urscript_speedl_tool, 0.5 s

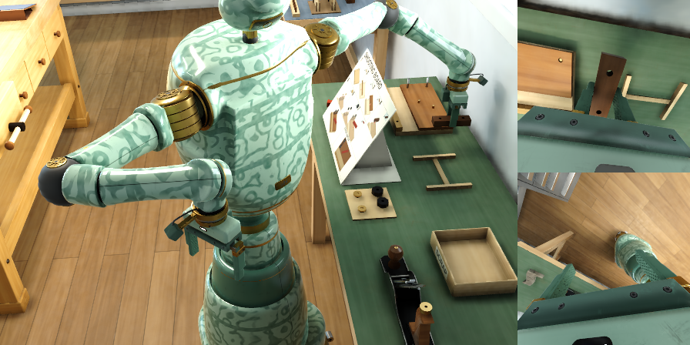R -125 860 866, -1 100 1, -80 -1 60, 110. L 590 1051 1678, 0 100 0, -3 0 -100, 33. Base. Camera 1157, -3 59 80, 100 4 0

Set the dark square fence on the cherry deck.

speedl(in_tool([0.000, 0.000, 0.000, 0.00, 0.00, 0.00]), a=5) # right
rq_move(0) # right
speedl(in_tool([0.000, 0.000, 0.000, 0.00, 0.00, 0.00]), a=5) # left
rq_move(201) # left
set_base([-0.137, 0.125, 0.027])
